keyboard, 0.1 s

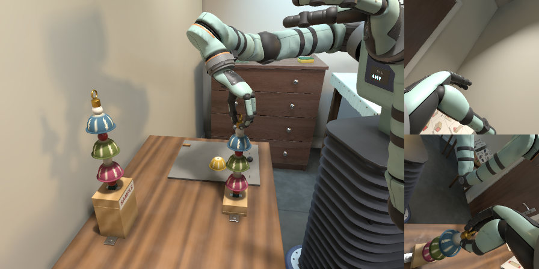R 80 243 546, 1 100 0, 59 -1 -81, 15, tips 12 26 104, 20 54 105, 5 54 105. L 98 8 305, -98 -1 20, 19 34 92, 81, tips 13 10 103, 18 -89 104, 3 -90 105. Base. Camera 483, -1 45 89, 100 1 0

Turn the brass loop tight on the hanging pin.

R> e2 x6 index 0 -2 0 middle 0 -2 0
